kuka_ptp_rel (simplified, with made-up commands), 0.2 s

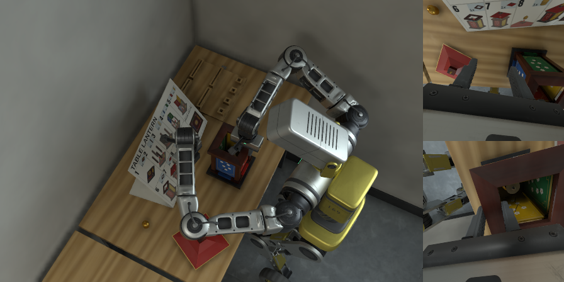R joints 110 9 -97 107 108 -82 -3, 322 37 195, 1 -1 -100, 99 16 1, 30. L joints 98 47 -81 98 -82 104 -128, 450 220 238, 0 0 -100, 0 -100 0, 60. Torso joints 378. Base. Camera -67 761 1856, 28 -36 -89, -81 -59 -1

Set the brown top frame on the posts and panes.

R: PTP_REL {A1 -0.50, A2 0.02, A3 -0.47, A4 0.25, A5 -0.66, A6 0.44, A7 0.17}
R: GRIP(0.1)
